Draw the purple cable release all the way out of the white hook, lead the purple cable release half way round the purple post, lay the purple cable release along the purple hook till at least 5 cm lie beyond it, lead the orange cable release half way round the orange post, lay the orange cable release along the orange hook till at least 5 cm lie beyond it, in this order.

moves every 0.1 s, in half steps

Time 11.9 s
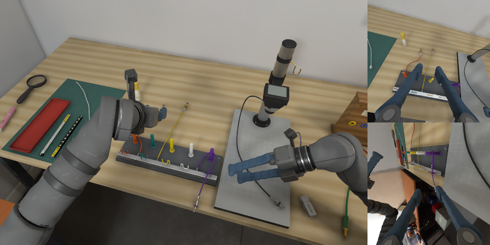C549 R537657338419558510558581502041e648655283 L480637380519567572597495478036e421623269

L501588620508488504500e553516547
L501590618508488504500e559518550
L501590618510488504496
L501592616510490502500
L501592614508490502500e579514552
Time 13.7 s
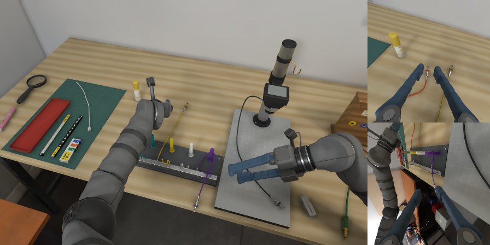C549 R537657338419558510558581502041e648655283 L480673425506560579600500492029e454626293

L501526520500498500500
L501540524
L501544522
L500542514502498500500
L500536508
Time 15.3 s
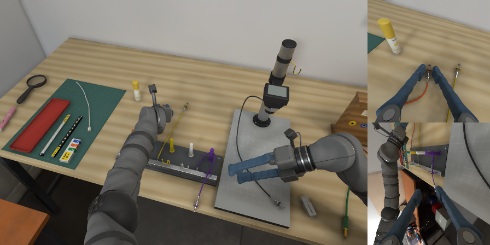C549 R537657338419558510558581502041e648655283 L480684429505560580600500493017e466626297

hold
hold
R500500500
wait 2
L496480502500494500500
L486458504500488500500e474480503
L462442509500482500500e464464509
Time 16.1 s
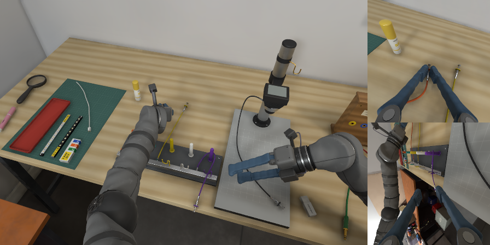C549 R537657338419558510558581502041e648655283 L479682430503560580600500496005e465625297

L434444510498478500500e460450513
L402458511498478500500e460446513
L376468511498476500500e464450511
L364478506500470500500e470456509
L362482500500464500500e478458509
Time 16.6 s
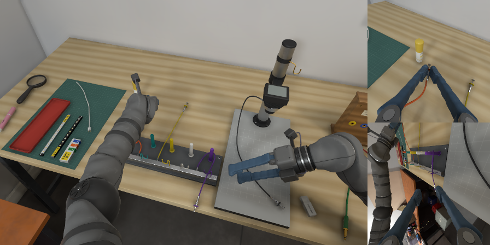C549 R537657338419558510558581502041e648655283 L460673432490560579599500512005e457616299

L378484491500458500500e482460510
L392484483500452502500e488460510
L409488473500448502500e494462510
L421488468500448502500e502464512
L429490462500448502500e508464514
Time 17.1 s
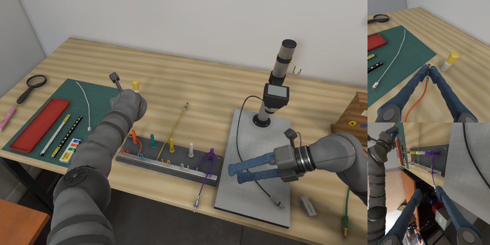C549 R537657338419558510558581502041e648655283 L439671428466560572591500542005e454608301

L435492458500448500500e516466516
L443494452498446500500e526468517
L447494449498446498500e531470519
L452496443498446498500e534472517
L454498439496448498500e532476515
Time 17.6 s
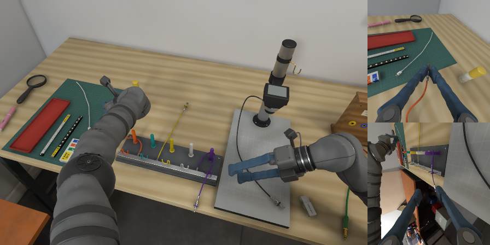C549 R537657338419558510558581502041e648655283 L427670418443560556570499572005e458602304

L454496433496448496500e528482513
L456496427496448496500
L460498423496446494500
L462500419494448494500
L468500417494448494500
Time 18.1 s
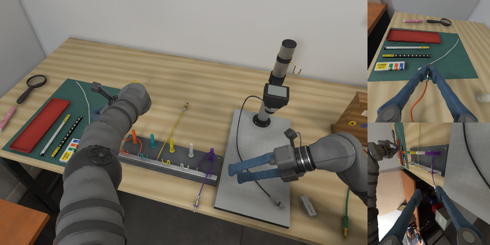C549 R537657338419558510558581502041e648655283 L419669406430563534543499590005e461599305

L476500415494448494500
L484500414494448494500
L492498412496448494500
L498498412496448494500
L502498412498448492500
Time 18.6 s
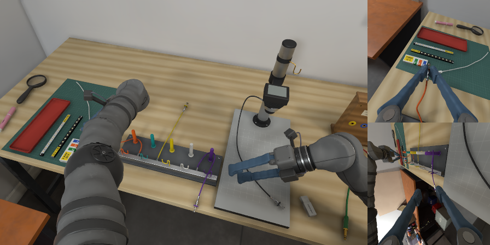C549 R537657338419558510558581502041e648655283 L415669387426567504506500600005e461597306

L508498414500448492500
L512498418504448492500
L516496420506448492500
L522494425508448492500
L528494425510448494500
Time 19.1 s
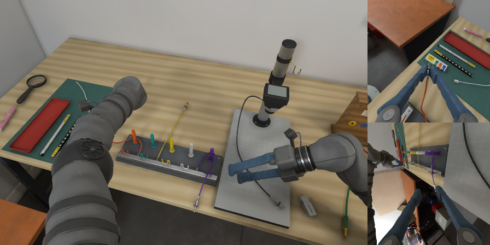C549 R537657338419558510558581502041e648655283 L417668371432571481470497595005e457593305

L536494427512450494500
L542496429514450496500
L548496431516450496500
L558498434516450498500
L566498436516452498500
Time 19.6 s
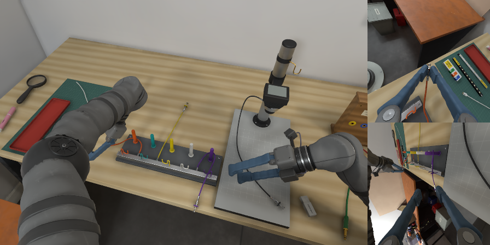C549 R537657338419557510558581502041e648655283 L425667359441574468443489581005e449588302

L578500436516452502500
L586498438514452502500
L583500446512458504500
L573500458508466502500
L549500473506478502500
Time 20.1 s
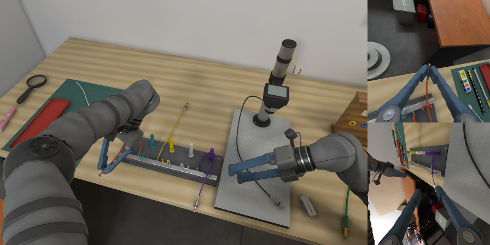C549 R537657338419558510558581502041e648655283 L442667346452577459420479556005e445586301

hold
L510500494
hold
hold
hold
L490518498504496498500
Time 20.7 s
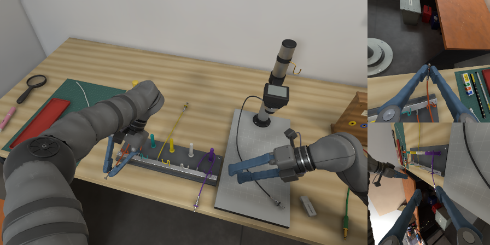C549 R537657338419558510558581502041e648655283 L445667344453578457417478551005e445586301

L482536498506492494500
L480554493506488488500
L486562492504486482500
L494566490505488478500
L498564490507490476500
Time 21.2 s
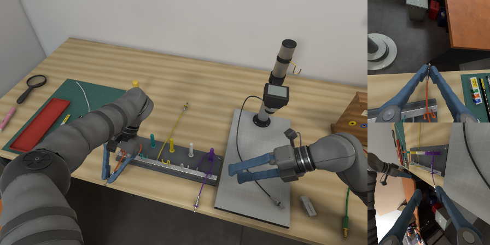C549 R537657338419558510558581502041e648655283 L442676343463582457412484544005e441593298

L504556490511492478500
L508546492514494484500
L508530496512496490500
hold
hold
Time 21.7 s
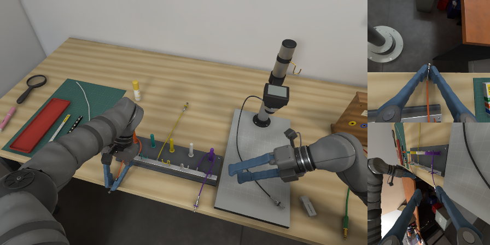C549 R537657338419558510558581502041e648655283 L443685342474589462409490540005e435599293

hold
hold
L500504502514500496500
L502504506524500493510
L500504506524500493505
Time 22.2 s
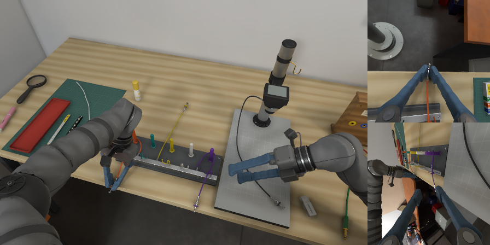C549 R537657338419557510558581502041e648655283 L444685342475590465409490539005e431599290

hold
hold
hold
L502504500500500500504
L502504500500500500509
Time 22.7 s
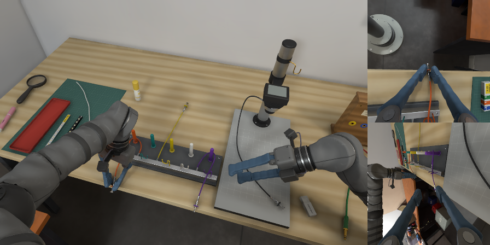C549 R537657338419558510558581502041e648655283 L444685343477594473408489538011e427600287

hold
hold
L504506498
L504502498500502500507
L504482498500500500500
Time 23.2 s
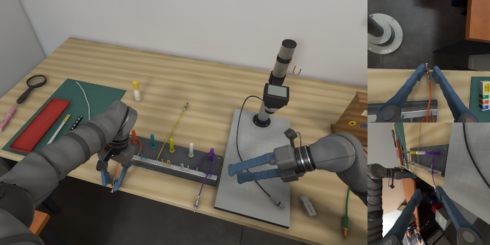C549 R537657338419558510558581502041e648655283 L443685343477594474408488538024e427599287

L506456496498502500510
L502424500496508502500
L502404502492518504504
L502404504488526506500
L504414506484532508500
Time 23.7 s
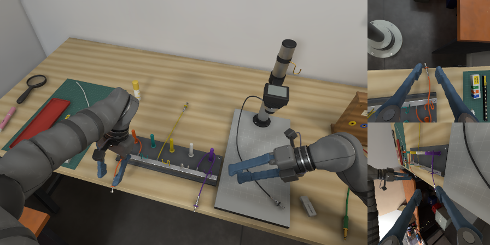C549 R537657338419558510558581502041e648655283 L444671343474593473412488545038e426590288

L506434506484532508500
L504450506486526506500
L502470504490516504500
L500484502494508502503
hold
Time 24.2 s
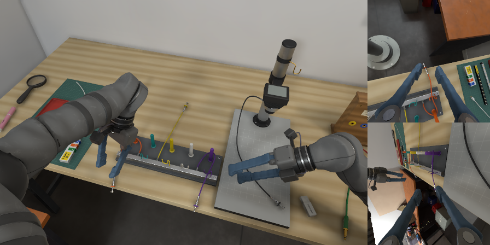C549 R537657338419558510558581502041e648655283 L444662344466589470420490560038e431582292

hold
hold
hold
hold
hold
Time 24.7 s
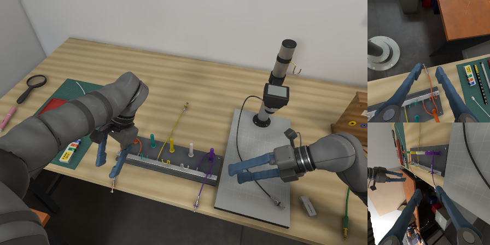C549 R537657338419558510558581502041e648655283 L445661344466589470421490560041e431582292

hold
hold
hold
hold
hold
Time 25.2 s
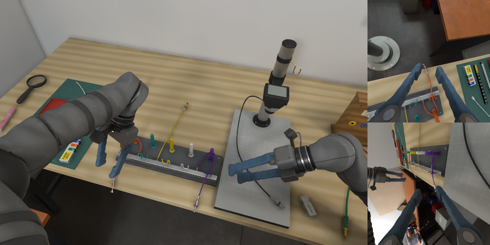C549 R537657338419558510558581502041e648655283 L445661344466589470421490560041e431582292

done
